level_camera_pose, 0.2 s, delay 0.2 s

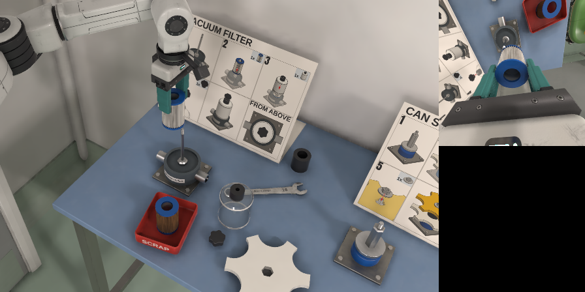R -62 782 852, 0 100 -1, -54 -1 -84, 55. Camera 1065, 4 74 67, 100 -6 0
R484696463500600499446499416055

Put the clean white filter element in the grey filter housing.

R490701466500600500447500415050
